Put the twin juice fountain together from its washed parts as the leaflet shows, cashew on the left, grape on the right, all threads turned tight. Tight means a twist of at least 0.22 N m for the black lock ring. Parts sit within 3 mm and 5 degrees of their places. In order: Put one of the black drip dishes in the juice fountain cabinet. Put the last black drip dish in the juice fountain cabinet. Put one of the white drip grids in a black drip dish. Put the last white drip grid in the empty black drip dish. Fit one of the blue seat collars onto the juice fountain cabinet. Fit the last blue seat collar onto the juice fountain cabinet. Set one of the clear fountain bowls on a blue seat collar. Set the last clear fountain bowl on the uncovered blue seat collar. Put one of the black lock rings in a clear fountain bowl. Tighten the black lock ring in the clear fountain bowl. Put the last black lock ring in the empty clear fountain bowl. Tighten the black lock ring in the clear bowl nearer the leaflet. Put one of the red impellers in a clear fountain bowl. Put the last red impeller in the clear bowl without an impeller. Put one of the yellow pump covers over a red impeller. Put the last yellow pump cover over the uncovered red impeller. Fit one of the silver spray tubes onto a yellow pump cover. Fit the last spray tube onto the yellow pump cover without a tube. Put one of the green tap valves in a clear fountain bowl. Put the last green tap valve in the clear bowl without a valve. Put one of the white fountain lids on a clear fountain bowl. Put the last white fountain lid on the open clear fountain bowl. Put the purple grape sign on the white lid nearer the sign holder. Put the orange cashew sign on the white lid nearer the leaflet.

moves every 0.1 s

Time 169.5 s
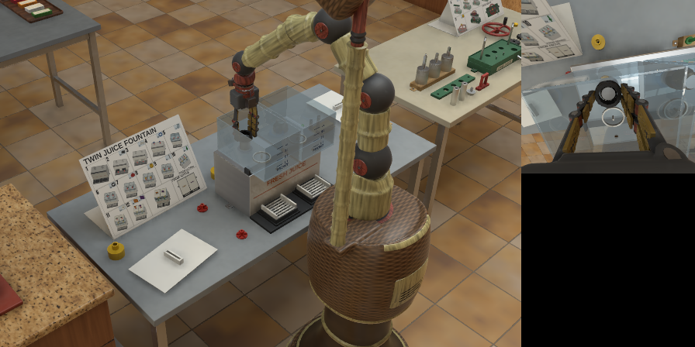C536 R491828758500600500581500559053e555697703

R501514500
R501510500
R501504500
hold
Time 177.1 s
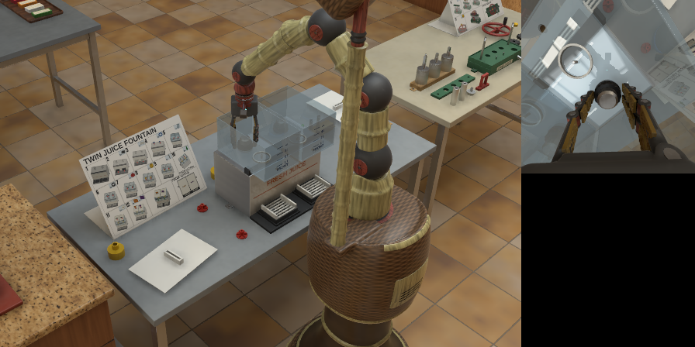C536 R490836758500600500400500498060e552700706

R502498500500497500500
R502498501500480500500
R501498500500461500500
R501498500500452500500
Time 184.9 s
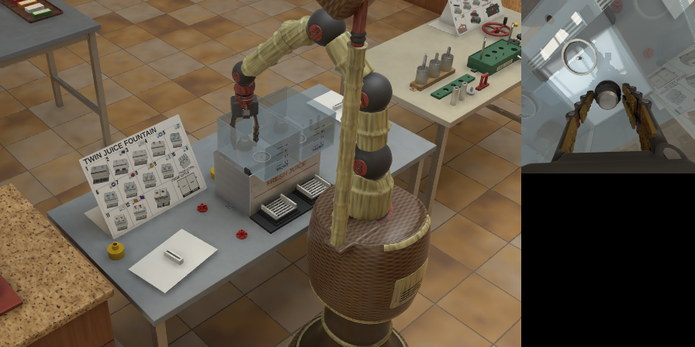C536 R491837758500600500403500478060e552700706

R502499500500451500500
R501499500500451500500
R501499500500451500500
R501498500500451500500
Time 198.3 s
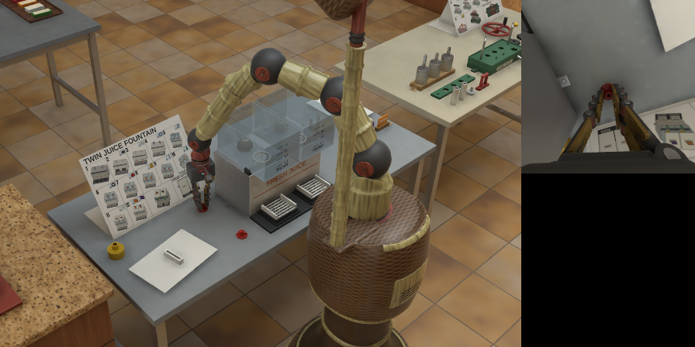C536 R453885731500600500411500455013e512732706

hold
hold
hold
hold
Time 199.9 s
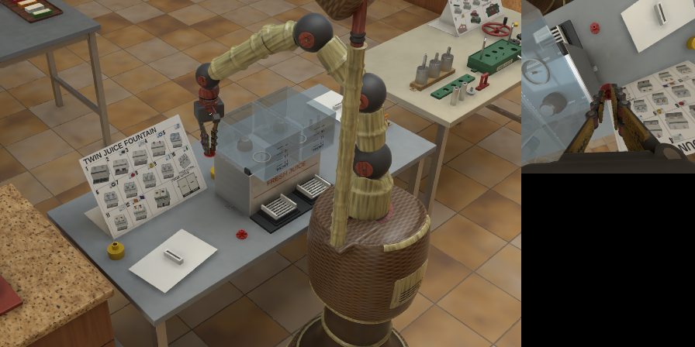C536 R462823735499600501408499461012e544698696

R517436507499503499500
R520439508499504499500
R532452515500506499500
R546467522500509499500
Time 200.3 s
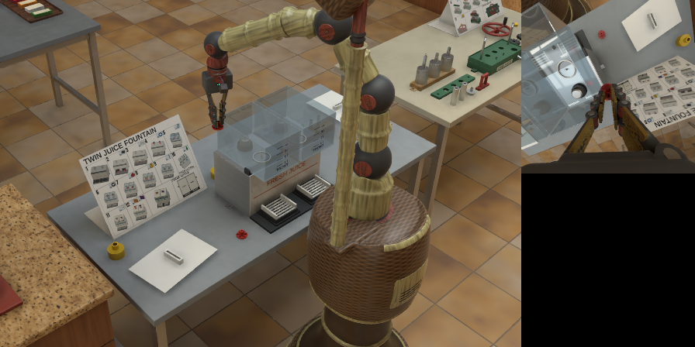C536 R471799740499600501406499467012e558691692

R556481525499511499500
R559488527500512499500
R560492528500512499500
R560492527500511498500
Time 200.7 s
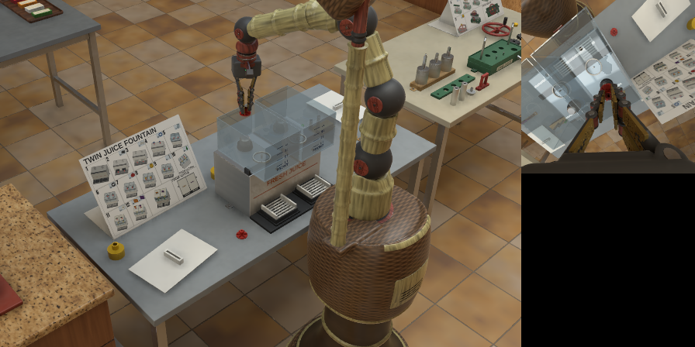C536 R495793751498600500401498483012e572687688

R560492527500511498500
R560492528501512498500
R560493528501512499500
R559496527501511499500
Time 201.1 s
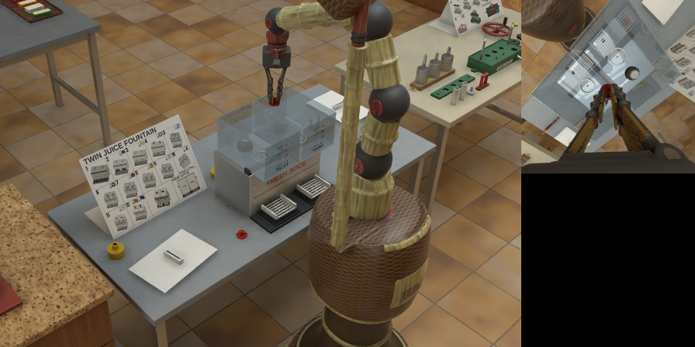C536 R519790762498600500400498500012e581685684

R556509525500511498500
R548524522500509498500
R528544513501506498500
R510556505501502499500
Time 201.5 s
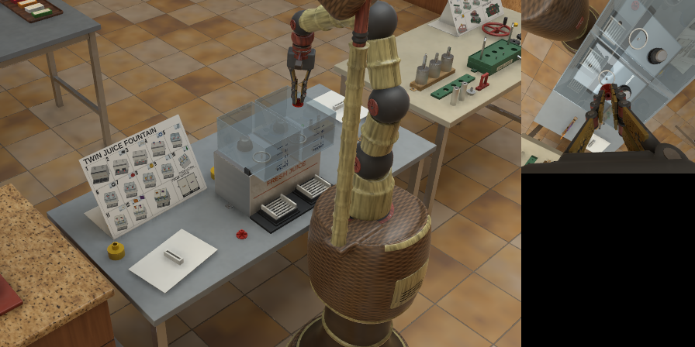C536 R538800771499600499401499513012e582686687

R502556500
R501547499
R501534498
R501523499
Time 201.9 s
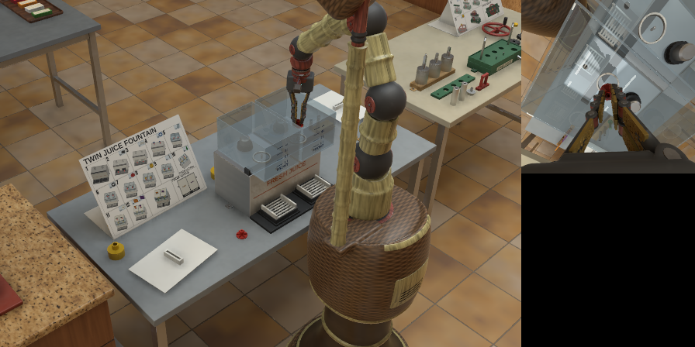C536 R538821771500600499401500513012e578690696

R501511499
hold
hold
hold
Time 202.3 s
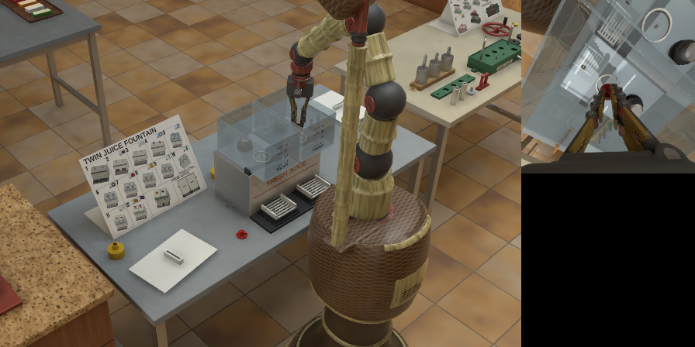C536 R538824771500600500401500513012e577691697

hold
hold
R501500500
R501502499
R502503499
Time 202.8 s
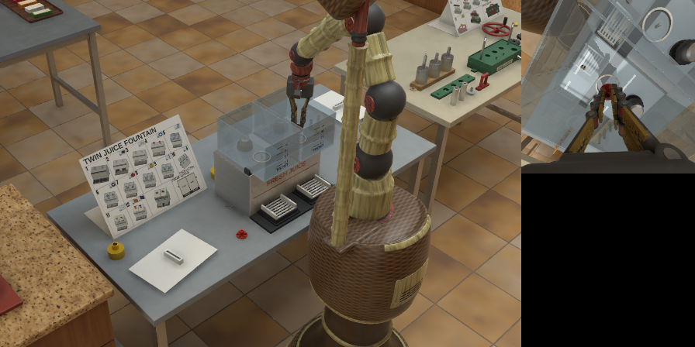C536 R538825771500600500401500513012e577691698

R502504499
R501504499499500500500
R501504499
R501504500
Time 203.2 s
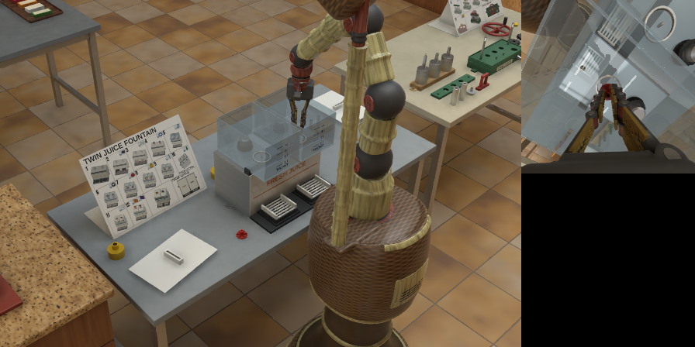C536 R538827771500600499401500513012e576692699

R501504500
R501503499
R501503499
R501504499
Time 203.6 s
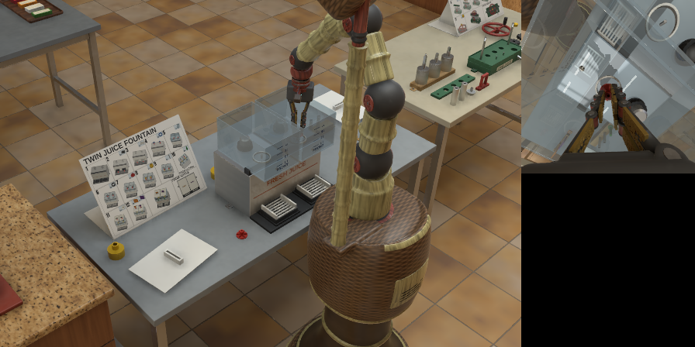C536 R539829771500600499401500513012e576692700

R501504499
R501504500
R501504500
R501504499
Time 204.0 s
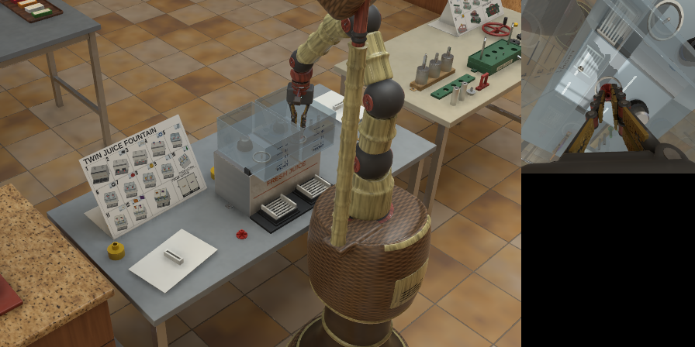C536 R539832771500600499401500513012e575693702

R501503499
R501503499
R501503500
R501504500
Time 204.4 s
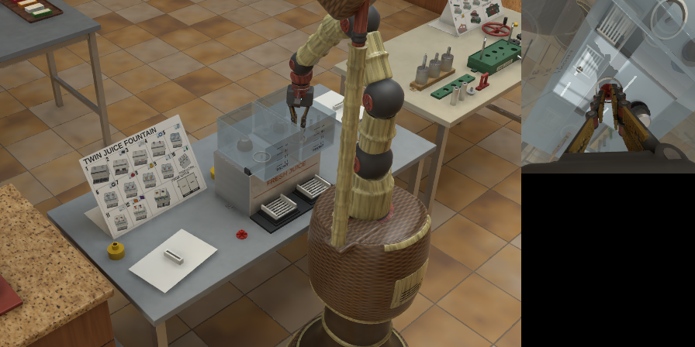C536 R539834771500600499401500513012e574693703

R501504500
hold
R501500500
R501499500
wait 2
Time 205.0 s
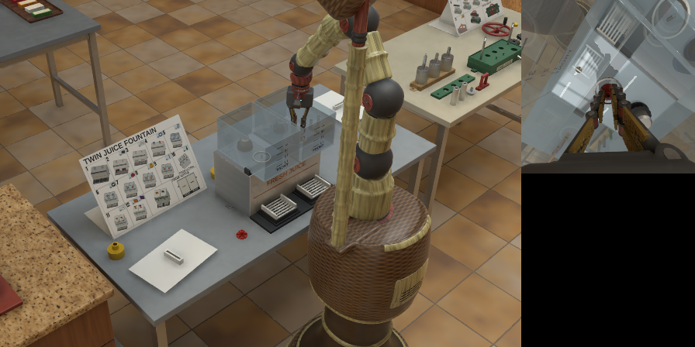C536 R539835771500600499401500513012e574694704

hold
hold
hold
R501499500500500500512
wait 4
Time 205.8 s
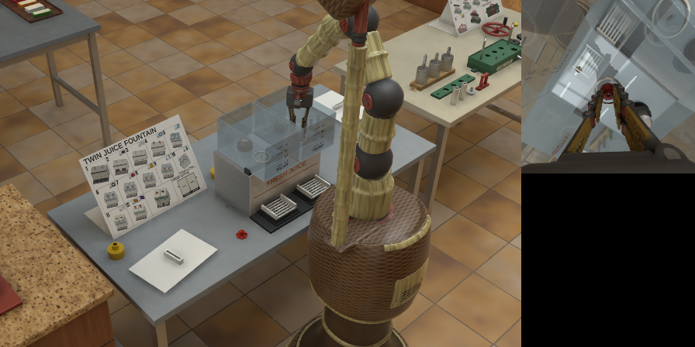C536 R539835771500600499401500513023e574694704

R501498499
hold
hold
hold
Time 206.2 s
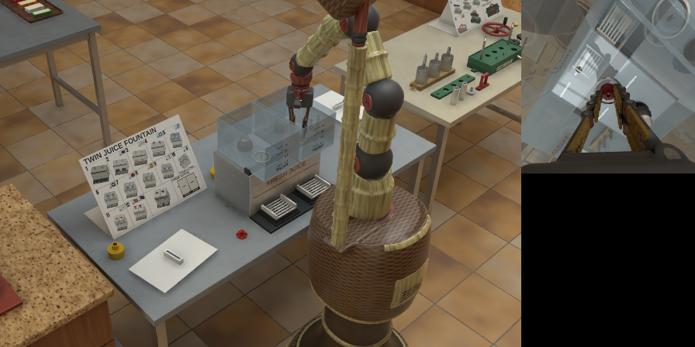C536 R539835771500600499401500513024e574694703

R501489499
R501476499
R501460499
R501448499
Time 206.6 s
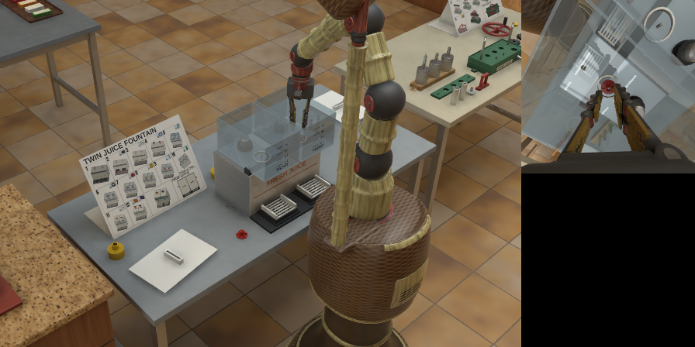C536 R539823771500600499401500513024e577691698

R501439500
R499437498
R494442490500497500500
R487451479500492500508
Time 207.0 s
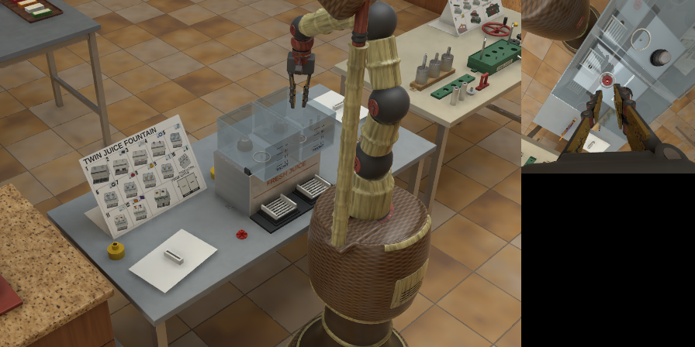C536 R537798768499600500401499510024e583686686

R477469464500487500500
R470488452499483499500
R466500447499481500500
R465504446499481501500
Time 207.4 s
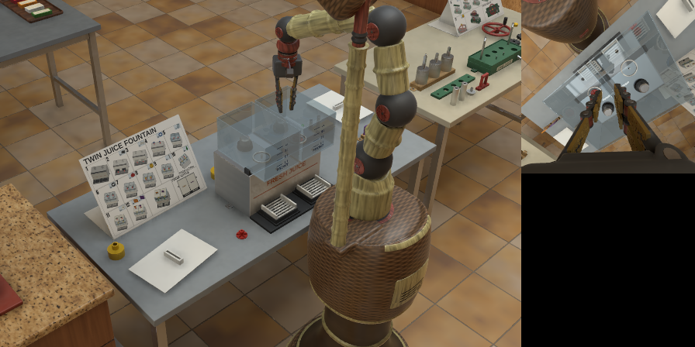C536 R524793748500600500401500485028e588685676

R467506446499481501500
R467507446499481501500
R467506446499481501500
R467506446498481501500
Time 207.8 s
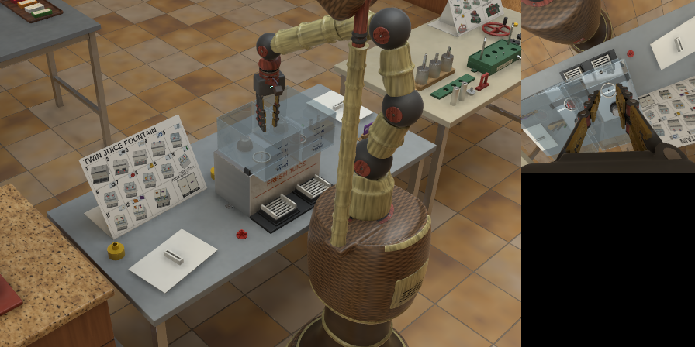C536 R509796725501600501409501458032e590685673

R467507446498481501500
R467510448499481501500
R473523456499484501500
R480538466498488501500
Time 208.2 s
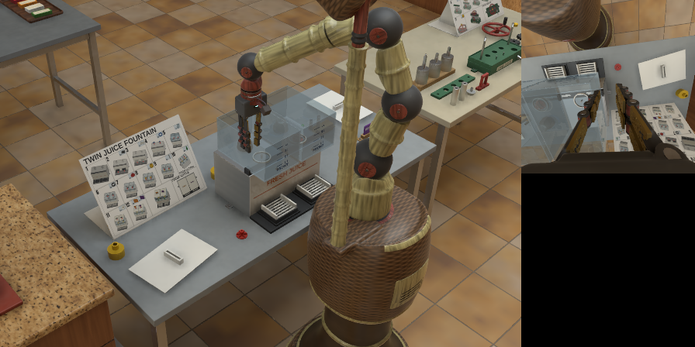C536 R496804706501600502422502437032e585686675

R488552478498492501500
R493559487499495501500
R496562491499497501500
R496561491499497501500
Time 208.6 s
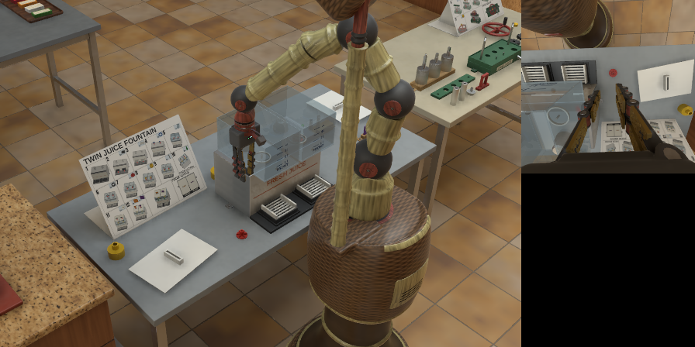C536 R492830700501600501427501432032e570690679

R496561490499497502500
R496562490500497502500
R497562492500497501500
R497561493500497501500
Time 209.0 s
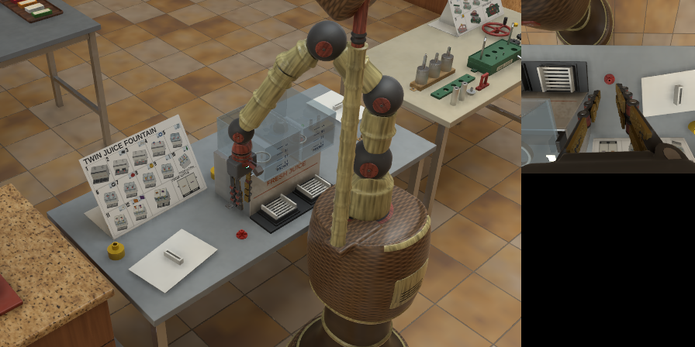C536 R490856696501600500430501429032e550699683

R498555494
R500546496
R501533498500499502500
R502522499
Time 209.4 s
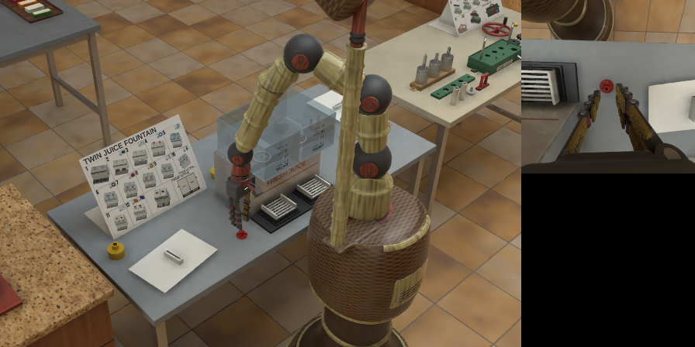C536 R489874695500600500431501428032e535710685

R502510500
hold
hold
hold
hold
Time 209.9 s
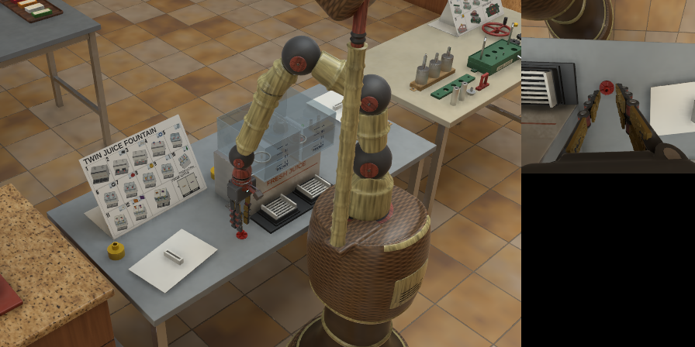C536 R490876695500600500431500427032e534712686

hold
R501504502
R502510503
R502515503499500500500
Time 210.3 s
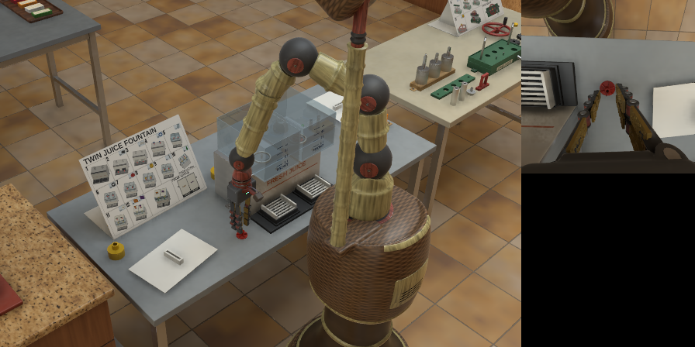C536 R490879696500600500431500427032e532714686

R501516502
R501514501500500500500
R502510500
R502504499
